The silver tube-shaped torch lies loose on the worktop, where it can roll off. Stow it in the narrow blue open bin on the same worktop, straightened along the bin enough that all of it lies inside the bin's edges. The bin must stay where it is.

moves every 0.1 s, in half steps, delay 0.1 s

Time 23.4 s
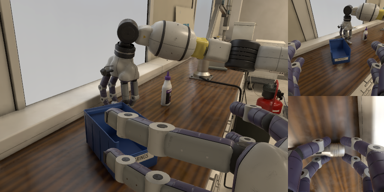C520 R472597482485598511423481561026t530473734i529525733m471531735r471470734e601535473 L519542324456513589590509543202t529617735i529383734m471383734r471617734e579630190

R504416491499502507500t500508497i500491497r500514495e514474517
R506400485498504517500e533482546
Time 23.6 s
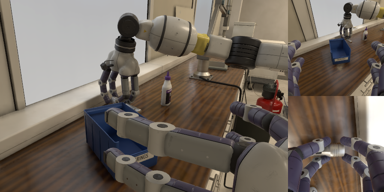C520 R472591482485598511423481561024t530474734i529524733m471531735r471470734e601531472 L519542324456513589590509543202t529617735i529383734m471383734r471617734e579630190

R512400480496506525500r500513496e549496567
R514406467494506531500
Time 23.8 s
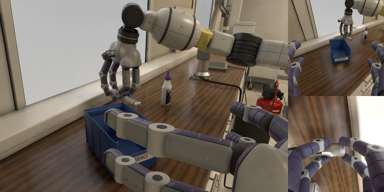C520 R472580480478597512425476562020t530475733i529520732m471531735r471471734e604529477 L519543324457513589590509543202t529617735i529383734m471383734r471617734e579631190

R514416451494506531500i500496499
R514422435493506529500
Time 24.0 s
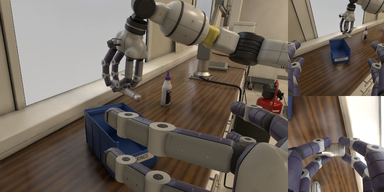C520 R473569477467594512430467564019t530475733i529520731m471531735r471470734e611530486 L519542324457513589590509543202t529617735i529383734m471383734r471617734e579630190

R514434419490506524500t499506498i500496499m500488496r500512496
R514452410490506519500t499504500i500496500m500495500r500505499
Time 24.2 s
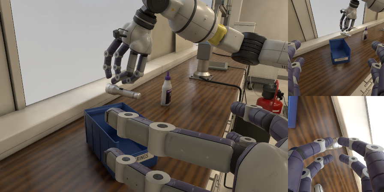C520 R474560470456589513437459566010t530481731i529517731m471519731r471481731e615530491 L519542324457513589590509543202t529617735i529383734m471383734r471617734e579631190

R511468405491506512500t500493503i500508504m500509504r500491504
R509480417492506507500t500492503i500510504m500509504r500491504
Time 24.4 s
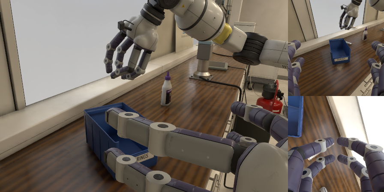C520 R476554460449585512442456569006t529483731i529515730m471516730r471484730e617531493 L519542324457513589590509543202t529617735i529383734m471383734r471617734e579631190

R505492456r500493503
hold
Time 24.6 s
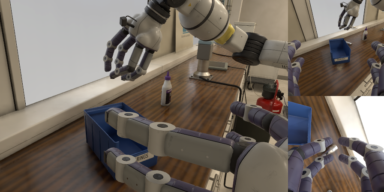C520 R476551450446583512446455572019t530477734i529521734m471522733r471477733e616531492 L519542324457513589590509543202t529617735i529383734m471383734r471617734e579630190

Rm500501501
R500502504502498499500t500491501i500510501m500510501r500490501
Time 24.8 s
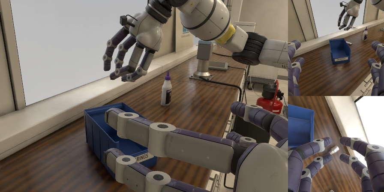C520 R477551449446584512446456572023t529475734i529524734m471524734r471476734e615530491 L519542324456513589590509543202t529617735i529383734m471383734r471617734e579630190

R501506522508492498500t500485500i500516500m500516500r500484500
R501518547513484495500t500487500
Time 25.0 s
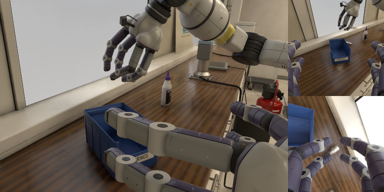C520 R477551450447584511446456571028t529473734i529527735m471527735r471473734e616530491 L519542324456513589590509543202t529617735i529383734m471383734r471617734e579630190

R498534570516476491500r500493500
R497544577516472489500
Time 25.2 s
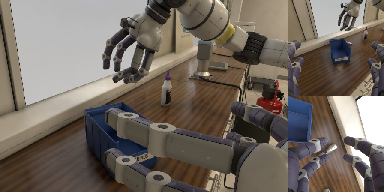C520 R477552455447584513441453566050t529462734i529538734m471538734r471462734e617530493 L519542324456513589590509543202t529617735i529383734m471383734r471617734e579630190

R497548577516470487500
R500548569515472485500
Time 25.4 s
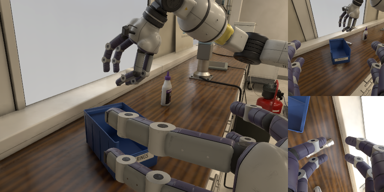C520 R477558463450586513432452555054t529460734i529540734m471540734r471460734e619530495 L519542324456513589590509543202t529617735i529383734m471383734r471617734e579630190

R498550558513476486500
R498546545511478487500
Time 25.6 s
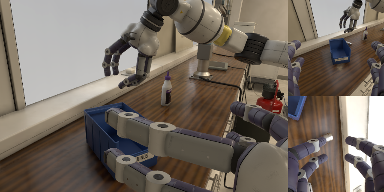C520 R477563471454588512423454544055t529460734i529540734m471540734r471460735e620531496 L519542324456513589590509543202t529617735i529383734m471383734r471617734e579630190

R498540533509484488500
R500528521507490492500
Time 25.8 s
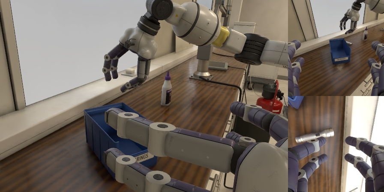C520 R477568476458590511417457535055t529460734i529540734m471540734r471460735e620531496 L519542324456513589590509543202t529617735i529383734m471383734r471617734e579630190

R500514509503496496500
hold
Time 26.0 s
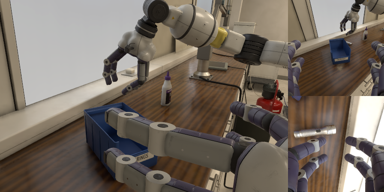C520 R477572479461591511414460530055t529460734i529540734m471540734r471460735e619532495 L519542324456513589590509543202t529617735i529383734m471383734r471617734e579630190

hold
hold
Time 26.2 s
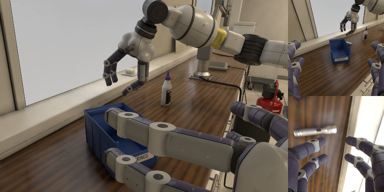C520 R477573479461592510413460530055t529460734i529540734m471540734r471460735e619532495 L519542324456513589590509543202t529617735i529383734m471383734r471617734e579630190

R484520488500500491500
R470542475498498480500
